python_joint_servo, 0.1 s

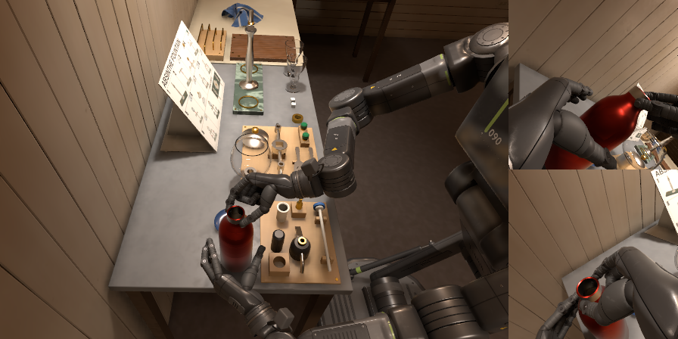R joints 51 14 -69 96 -9 -81 138, 582 14 195, 64 50 -58, 64 -77 4, 18, tips 15 24 124, 15 69 125, 6 45 63, -10 43 56, -22 42 51. L joints 34 2 3 43 102 -64 -23, 586 52 121, -9 -100 0, -99 9 -12, 96, tips 15 12 123, 21 -106 124, 4 -106 125, -13 -107 122, -28 -104 102. Torso joints 371. Base. Camera 590 401 762, -7 -67 -74, -100 5 4
right.servo_j([0.884, 0.249, -1.197, 1.671, -0.161, -1.409, 2.403])
right.gripper.move(0.018)
right.move_thumb(0.015, 0.024, 0.124)
right.move_index(0.015, 0.069, 0.125)
right.move_middle(0.006, 0.045, 0.063)
right.move_ring(-0.010, 0.043, 0.056)
right.move_little(-0.022, 0.042, 0.051)
left.servo_j([0.595, 0.038, 0.046, 0.748, 1.778, -1.112, -0.396])
left.gripper.move(0.096)
left.move_thumb(0.015, 0.012, 0.123)
left.move_index(0.021, -0.106, 0.124)
left.move_middle(0.004, -0.106, 0.125)
left.move_ring(-0.013, -0.107, 0.122)
left.move_little(-0.028, -0.104, 0.102)
torso.move(0.371)
base.move(0.000, 0.000, 0.000)

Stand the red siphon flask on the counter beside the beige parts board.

right.servo_j([0.873, 0.251, -1.201, 1.668, -0.177, -1.399, 2.412])
right.gripper.move(0.003)
right.move_thumb(0.022, 0.065, 0.106)
right.move_index(0.022, 0.029, 0.105)
right.move_ring(-0.010, 0.043, 0.055)
right.move_little(-0.021, 0.042, 0.051)
left.servo_j([0.577, -0.011, 0.032, 0.778, 1.754, -1.065, -0.395])
